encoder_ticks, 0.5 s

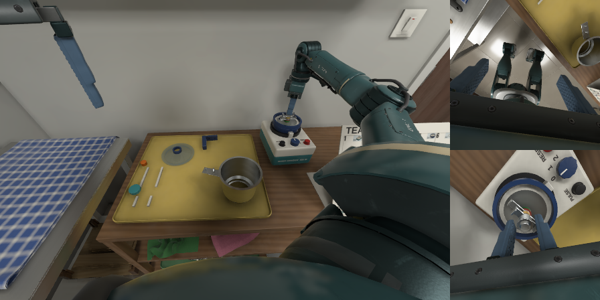R joints 79 70 -63 54 -103 101 -48, 448 -623 981, 0 1 -100, -50 86 0, 31. L joints 141 19 -100 91 138 -97 71, 351 33 1225, 0 0 -100, 0 -100 0, 110. Torso joints 377. Base. Head -35 42. Camera 98 -48 1311, 61 -43 -67, -57 -82 0
2941,2845,1335,2665,881,3196,1500,31,3653,2259,907,3083,3620,947,2856,110,377,0,0,2048,1651,2526

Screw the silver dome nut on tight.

2968,2851,1291,2670,899,3185,1016,14,3653,2259,907,3083,3620,947,2856,110,377,0,0,2048,1651,2526
